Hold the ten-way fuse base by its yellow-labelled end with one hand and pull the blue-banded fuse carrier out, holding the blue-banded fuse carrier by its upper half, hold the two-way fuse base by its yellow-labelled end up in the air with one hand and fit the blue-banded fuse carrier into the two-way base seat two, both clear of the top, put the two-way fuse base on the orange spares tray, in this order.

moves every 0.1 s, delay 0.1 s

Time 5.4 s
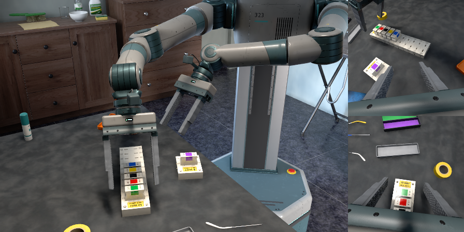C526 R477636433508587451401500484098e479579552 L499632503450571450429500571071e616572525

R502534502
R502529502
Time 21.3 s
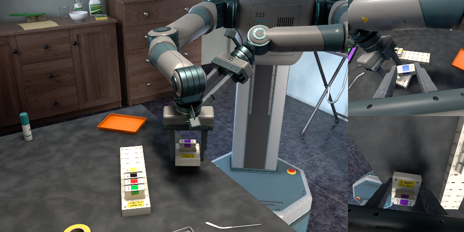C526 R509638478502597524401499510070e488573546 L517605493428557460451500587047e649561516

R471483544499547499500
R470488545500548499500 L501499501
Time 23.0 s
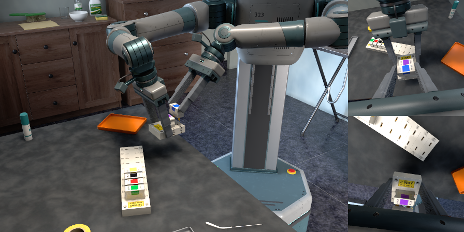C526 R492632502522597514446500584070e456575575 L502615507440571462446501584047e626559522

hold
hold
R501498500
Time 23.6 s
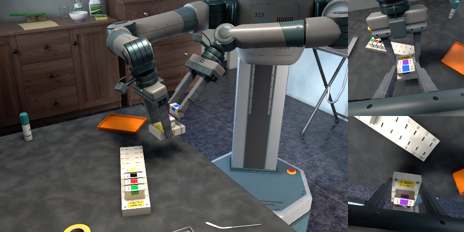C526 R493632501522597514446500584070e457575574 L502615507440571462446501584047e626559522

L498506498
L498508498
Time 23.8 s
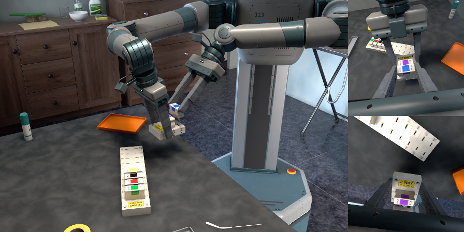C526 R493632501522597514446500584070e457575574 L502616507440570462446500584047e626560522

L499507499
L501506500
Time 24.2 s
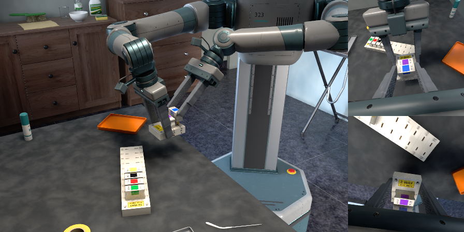C526 R493632501522597514446500584070e457575574 L501619507440570462446500584047e626561522

L501501501
hold
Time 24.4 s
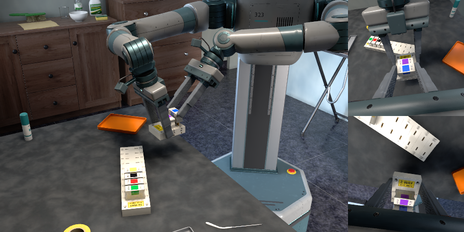C526 R493632501522597514446500584070e457575574 L501619507440570462446500584047e626562522

hold
hold
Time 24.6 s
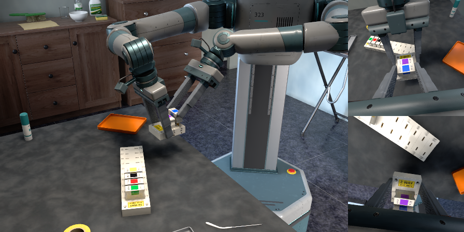C526 R493632501522597514446500584070e457575574 L501619507440570462446500584047e626562522

L502500500503500503500
L502501500505500504500
L502502501500500500500
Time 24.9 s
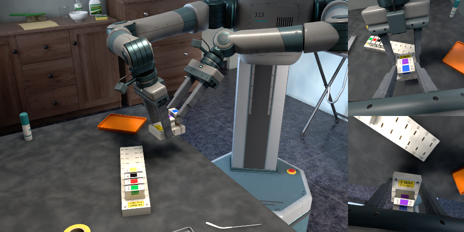C526 R492632501522597514446500584070e457575574 L501619507439570463446498584047e627563521

L500503503492500495500
L500503504489500493500
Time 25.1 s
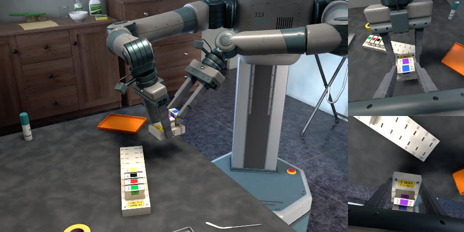C526 R493632501522597514446500584070e457575574 L501620506439570463446497584047e626563521

L499503503
L501503500502500501500
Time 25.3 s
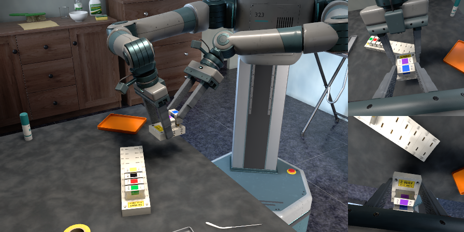C526 R492633501521597514446500584070e456575574 L501620507442570458446505584047e623561522

L503504498510500506500
L504504496514500508500
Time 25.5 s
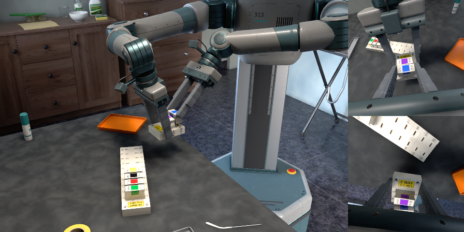C526 R492633501521597513446500584070e456575574 L501620507441570459446504584047e625562522

L503504497511500507500
L500504500502500501500
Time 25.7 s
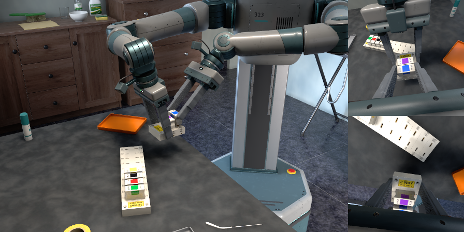C526 R492633501521597513446500584070e456575574 L501621506438570465446495584047e628565521

L498504503492500495500
L497504504486500491500
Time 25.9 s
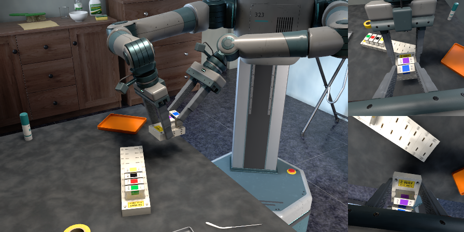C526 R492633501521597513446500584070e456575574 L501621506437570465446494584047e627565521

R502495502 L497503504487500492500
L499503501496500498500
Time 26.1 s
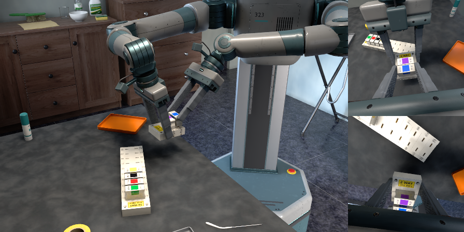C526 R492633501521597513446500584070e456575575 L501622507441570460446503584047e623563522

L501503498506500504500
L502504496512500508500
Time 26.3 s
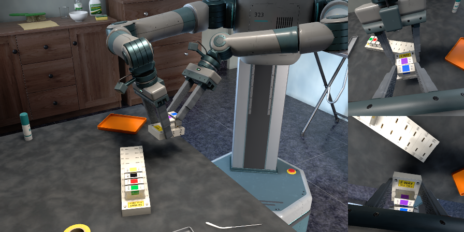C526 R492633501521597513446500584070e456575574 L500622507442570458446506584047e624563522

L502503495513500508500
L500504498504500503500
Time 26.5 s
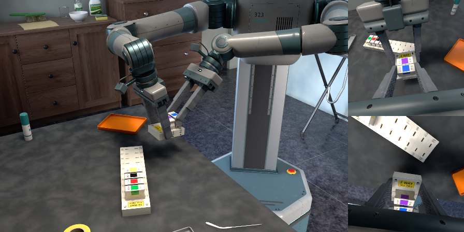C526 R492633501521597514446499584070e457575574 L501622506439570463447498585047e627565521

L498504502494499496500
L497504503487499492500
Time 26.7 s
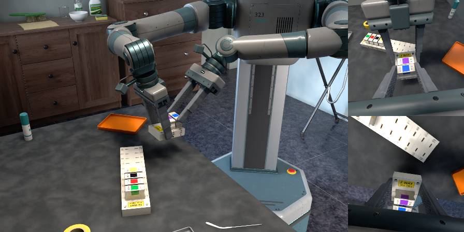C526 R492633501520597514446499584070e456575574 L501623506437570465447494584047e627565521

L497505504487500491500
L499505501496500497500
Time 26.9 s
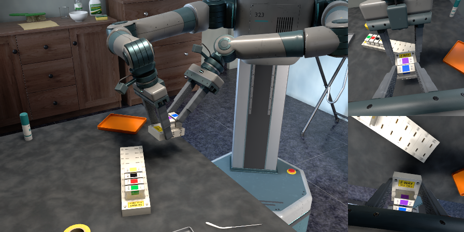C526 R492633501521597513446501584070e456575575 L500623507441570460446503584047e623563522

L502505498506500504500
L503505497511500507500
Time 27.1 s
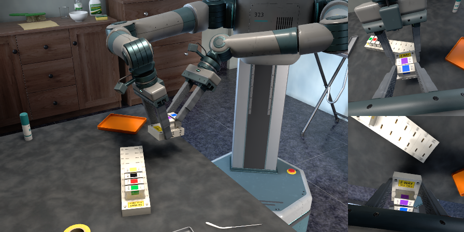C526 R492633501521597513447500585070e456575574 L500623507442570458446506584047e624563522

L503504497511500508500
L501504499503500503500
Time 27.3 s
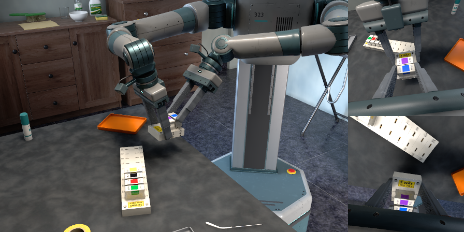C526 R492633501520597514447499585070e457575574 L501623506439569462446498584047e627566521

L500504502495500497500
L499504503491499494500
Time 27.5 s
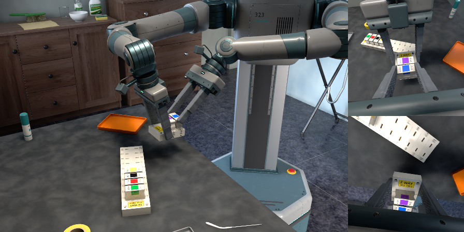C526 R492633501520597514446499584070e456575574 L501623506437569464446496584047e627566521

L499505503491500494500
L501505501497500498500
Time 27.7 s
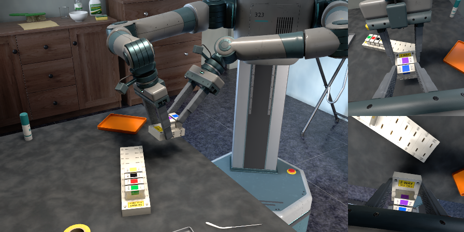C526 R492633501521597513446501584070e456575575 L501623507439568460446502584047e625565522

L502504499504500502500
L503504498508500504500
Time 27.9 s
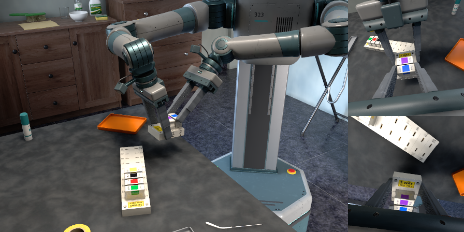C526 R492633501521597513447500585070e456575574 L501624507440568458446504584047e625565522

L503503499
L501503501502500500500
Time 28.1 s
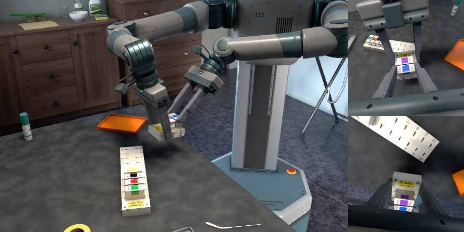C526 R492633501521597514446499584070e457575574 L501624506438568461446499584047e627566521

L500502502498500497500
hold
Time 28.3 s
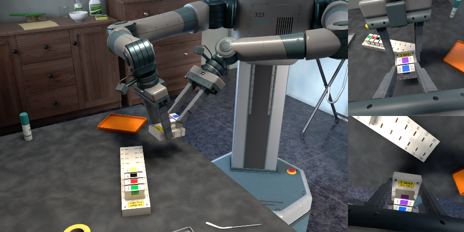C526 R492633501521597514446500584070e456575574 L501624506438568462446498584047e627566521

L500502501499500498500
L501502501
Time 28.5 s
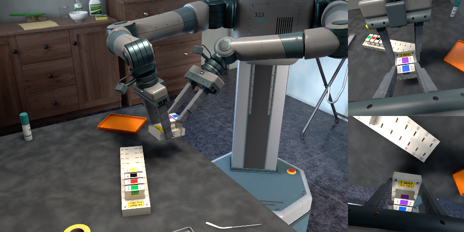C526 R492633501522597513446501584070e456575575 L501624507438568461446500584047e626566521

hold
hold
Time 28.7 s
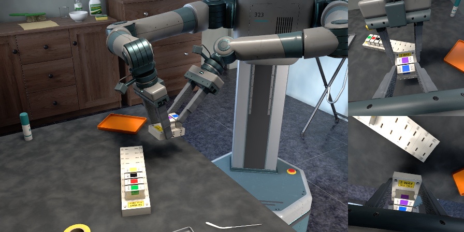C526 R492633501521597513446500584070e456575575 L501624507438568461446500584047e626566521

hold
L501502501501501503500
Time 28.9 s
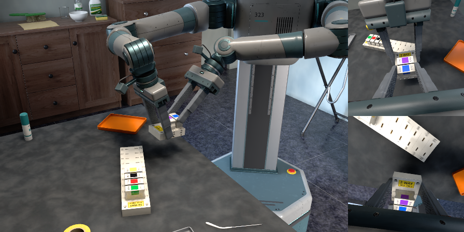C526 R492633501521597513446500584070e456575575 L501624507438568461446499584047e626566521

L502502500501501506500
L502503501497500504500
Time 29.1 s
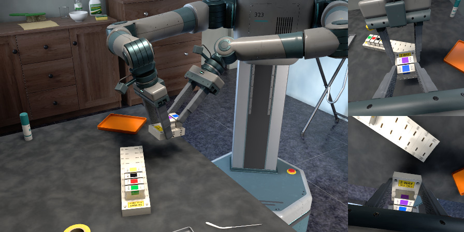C526 R492633501521597514446500584070e456575574 L501624507437567461446498584047e628567521

L500504501493500499500
L498504502491499496500
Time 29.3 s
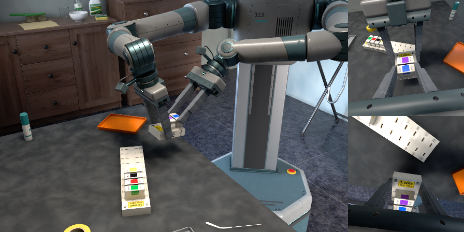C526 R492633501521597513446500584070e456575574 L502624506436565459446499584047e628568521

L498504502492499495500
L499504501498500499500
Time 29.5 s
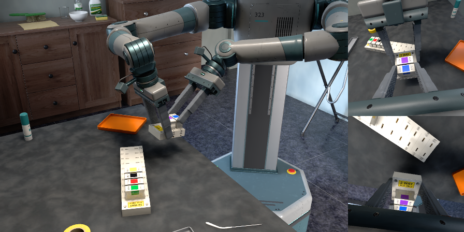C526 R492633501522597513446501584070e456575575 L501624507437564456446504584047e626567521

L501504499504501503500
L502504498507501505500
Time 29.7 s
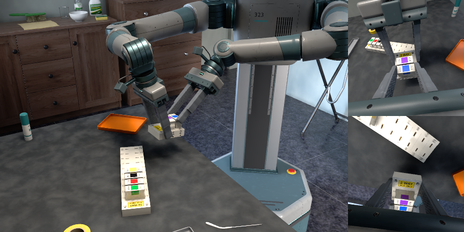C526 R492633501521597513446501584070e456575575 L501624507437564457446504584047e626568521

L503504498507501505500
L501503500502500501500
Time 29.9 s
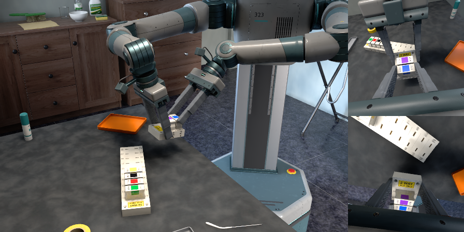C526 R492633501520597514447499585070e457575574 L501625507435564459446499584047e629569521

L500503502496499497500
L500503502496500497500
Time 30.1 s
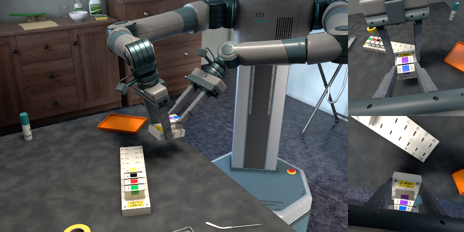C526 R492633501520597514446499584070e457575574 L501625507435564459446500584047e628569521

L500502502499500499500
hold
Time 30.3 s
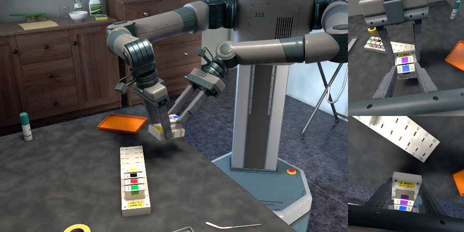C526 R492633501521597513446501584070e456575575 L501625507436564457446502584047e628569521

hold
hold
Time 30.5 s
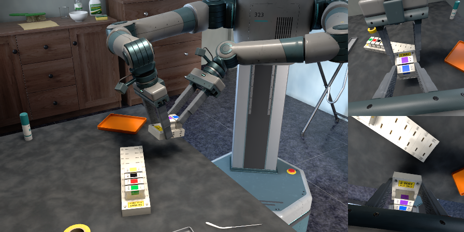C526 R492633501521597513446500584070e456575574 L501625507435564458446501584047e628569521

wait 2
L501498501
L501494501501500498500
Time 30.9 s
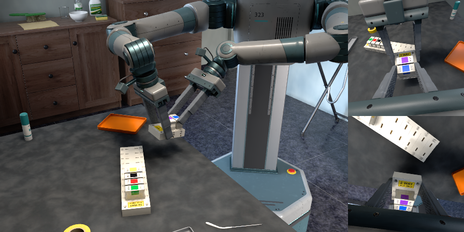C526 R492633501521597513446500584070e456575574 L501625507435564458446501584047e628569521

L501491501
L501491501
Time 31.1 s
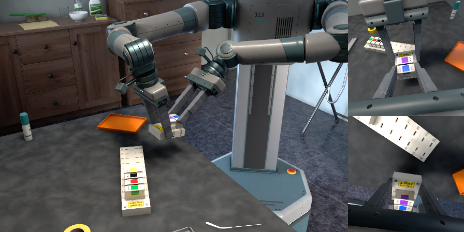C526 R493632501522597514446500584070e457575574 L502624507436564458446501584047e627567521

L501492501
L501494501
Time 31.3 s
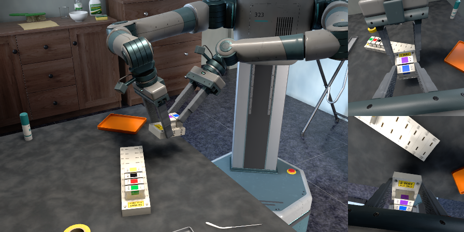C526 R493632501523596514446500584070e457575574 L502623507437565458446501584047e627567521

hold
hold
